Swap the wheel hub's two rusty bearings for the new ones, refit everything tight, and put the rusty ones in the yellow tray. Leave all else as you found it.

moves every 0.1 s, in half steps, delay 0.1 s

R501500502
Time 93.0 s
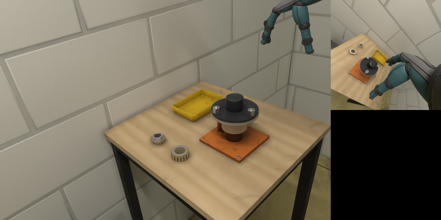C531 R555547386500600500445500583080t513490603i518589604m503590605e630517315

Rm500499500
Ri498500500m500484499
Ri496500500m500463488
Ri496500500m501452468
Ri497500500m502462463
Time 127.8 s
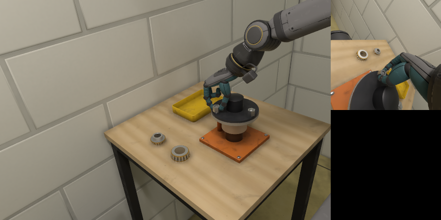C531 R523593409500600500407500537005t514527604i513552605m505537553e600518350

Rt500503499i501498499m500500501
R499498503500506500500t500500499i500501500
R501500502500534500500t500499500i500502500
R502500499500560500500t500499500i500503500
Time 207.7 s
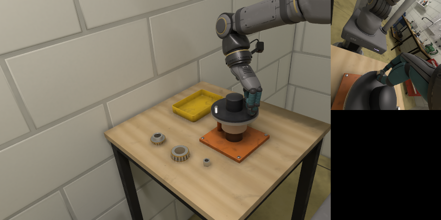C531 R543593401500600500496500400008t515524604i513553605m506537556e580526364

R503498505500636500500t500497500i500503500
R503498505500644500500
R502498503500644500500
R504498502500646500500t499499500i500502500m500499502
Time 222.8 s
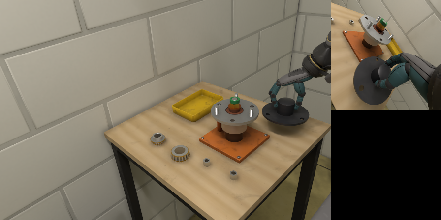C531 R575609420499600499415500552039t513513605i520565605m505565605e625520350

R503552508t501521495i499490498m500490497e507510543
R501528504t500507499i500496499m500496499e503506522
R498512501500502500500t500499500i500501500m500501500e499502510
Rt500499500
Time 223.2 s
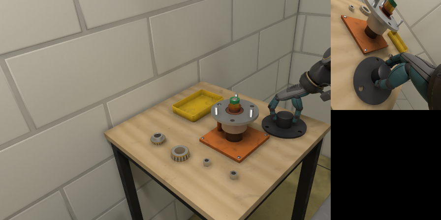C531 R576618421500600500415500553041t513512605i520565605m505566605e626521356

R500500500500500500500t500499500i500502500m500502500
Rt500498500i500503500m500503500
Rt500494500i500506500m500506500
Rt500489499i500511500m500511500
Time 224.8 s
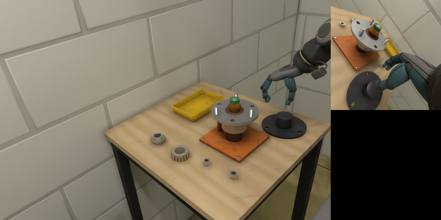C531 R561594418501600500422500563035t513517604i520564605m505565605e621519341

R378408466498520501500t501513497i500491498m500491498
R385424468498520501500t500498500i501500500m500499500
R399446471498520501500i500502500m500501500
R422476480499518503500
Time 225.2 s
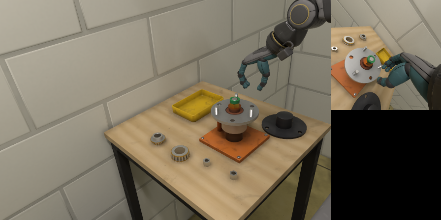C531 R543580412501600500430501571029t513519604i520562605m505561605e614518339

R450504486501514502500m500502501
R472518494501510502500
R489516498
hold
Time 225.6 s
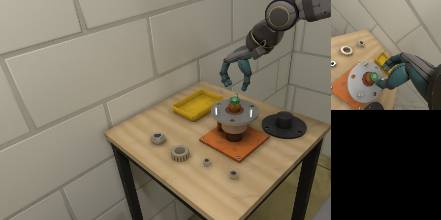C531 R536581411500600500435500576036t513515604i520564605m505564605e611517341

hold
hold
hold
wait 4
R500520500
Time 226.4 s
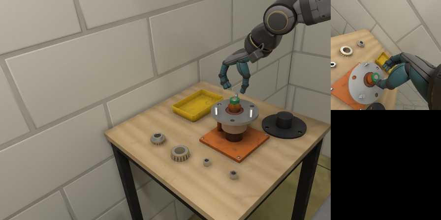C531 R536582411500600500435500576036t513515604i520564605m505564605e611517341

R500540500501500502500
R501556502502500503500
R501556502505500504500t500503500i500498500m500497499
R501540502t500508500i500492500m500491499
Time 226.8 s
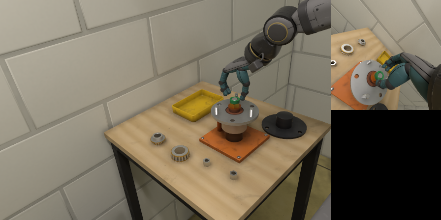C531 R536589411499600501435498576035t513515604i520563605m505563605e610517341

Rt500512500i500489500m500488500
Rt500511500i500489500m500489500
Rt500501500i500496500m500498500
Rt501511496i499498498m500497497
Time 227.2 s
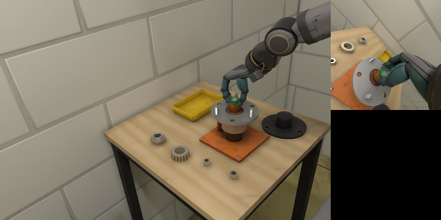C531 R536591411498600503435497576021t513521605i520555606m506555606e609517342

Rt502523491i498493497m499491495
Rt503531486i498488495m499487493
Rt503528488
Rt502529487i498485495m499484493
Rt502528488
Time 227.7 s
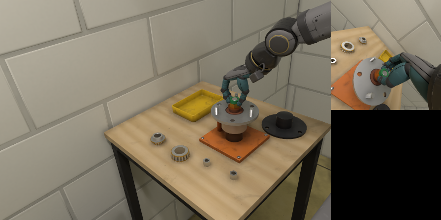C531 R536592410498600503435497576017t514525604i520555604m504555604e609517342

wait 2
R501496504
R499492503
R499488503
R499486503
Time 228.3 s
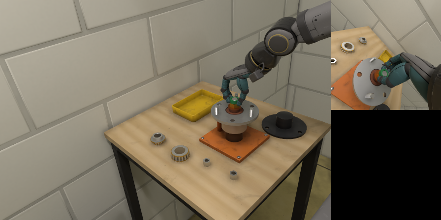C531 R536591410498600502435497576017t514524604i519554605m503554605e609517342

R499482503
R499480503t501529487i499487495
R501482502
hold
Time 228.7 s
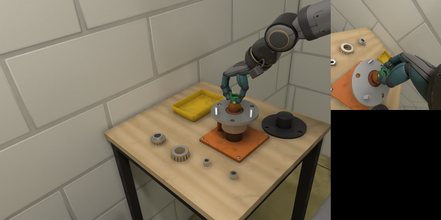C531 R536588410498600503435497576017t513524604i520554604m503554605e610517341

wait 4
R501502502
hold
R501502502
hold
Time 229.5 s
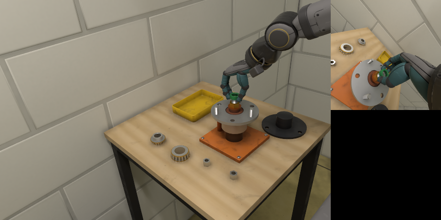C531 R536589410498600503435497576017t513524604i520554604m503554605e610517341

hold
Rt500525491i498490497m502488495
Rt499521492i498491497m502489495
Rt499519493i498493498m501490496
Rt500517494m500491496
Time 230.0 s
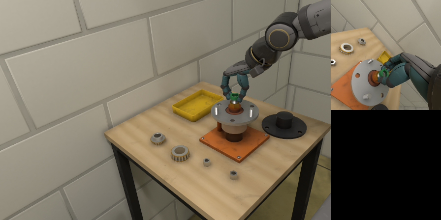C531 R536589410498600503435497576018t511524604i520554605m506555605e610517341

Rt501516495i499494498
Rt502515496
Rt502514496i500495499
Rm499491497
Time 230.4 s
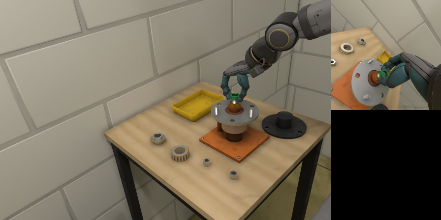C531 R536589410498600503435497576019t510523604i520554604m506556605e610517341

R498492501500504500500i499496499m499492497
R497478502500508500500t503514496
R480472506498516501500
R455476511498528501500
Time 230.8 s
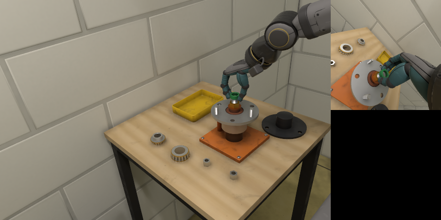C531 R535587410498600503437497578019t511523604i520554605m505556605e610517341

R423502518500540500500
R396536524500546500500t501513497
R385572526500548500500
R385598526501546502500
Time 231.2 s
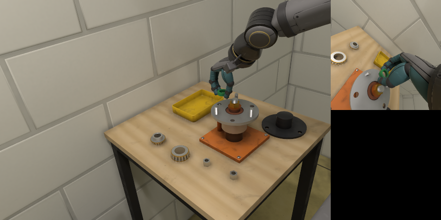C531 R520590414499600502458498591019t512523604i519554605m505556605e597518351

R397614523501542502500
R411626518501538502500e375564557
R435626514501534502500e390564540
R461616509501526502500
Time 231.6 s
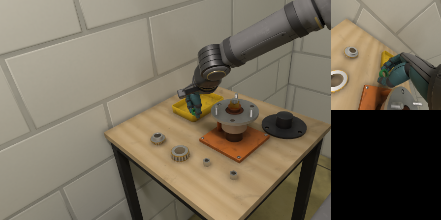C531 R505609417500600502481498598019t512523604i519554605m505556605e577528363

R482592505501518502500
R494564502
R500538500t501507498i500497499m500496498
Rt500501500i500499500m500499500
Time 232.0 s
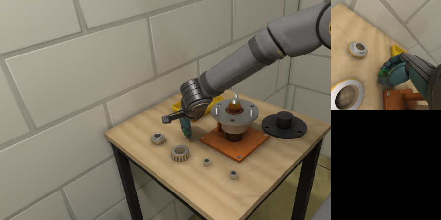C531 R502622418499600503488497599019t512523604i520554605m505556605e569533365

Rt500499500i500501500m500501500
Rt500498500i500502500m500502500
Rt500497500i500502500m500502500
Rt500496500i500503500m500502500
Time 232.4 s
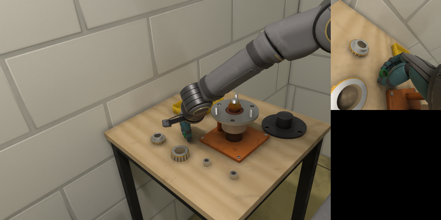C531 R502622418499600503488497599022t512523604i520557605m505559605e569533365

Rt500493501i500505500m500504500
Rt500491501i500505500m500504500
Rt501490501i500503500m500503500
R500504500t501490501m500501500
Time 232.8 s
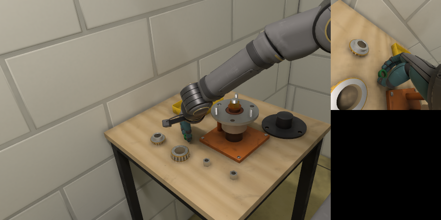C531 R502622418499600503488497599029t512521604i520562605m505562605e569533365

R500496500t501490501
R500476500t500490501
R504446499t500491501
R513412498500498500500t500499500
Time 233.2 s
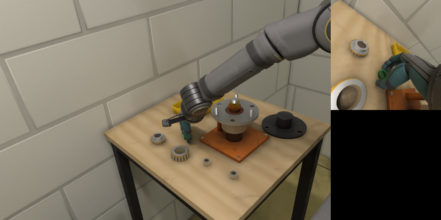C531 R502619418499600503488497599039t513511605i520562605m505563605e570532364

R528388496t500504500
R548374489499496498500t500506500
R568370486499496498500
R587374483497496499500
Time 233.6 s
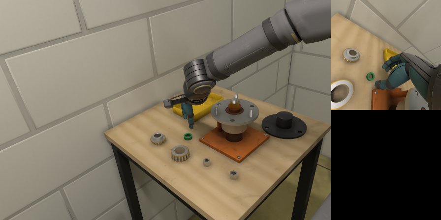C531 R509600416499600503486497599035t513515605i520562605m505563605e581524359

R598386480497496499500
R606402479497496499500
R604426479496494498500
R596454482
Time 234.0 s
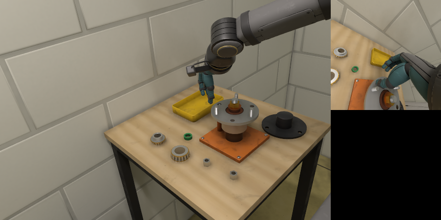C531 R523584413499600502484498599034t513516605i520562605m505563605e599518349

R577484485496496498500
R550512493
R527524497
hold
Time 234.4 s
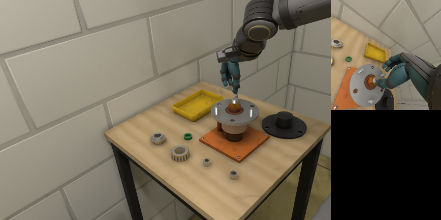C531 R535582411500600500482500598034t513516605i520562605m505563605e606517343

hold
hold
R501500502500498500500
hold
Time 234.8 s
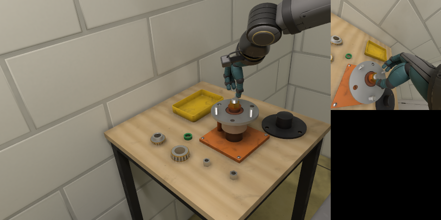C531 R536583411500600500482500598034t513516605i520562605m505563605e606517343

hold
hold
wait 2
R498520501
R498538501
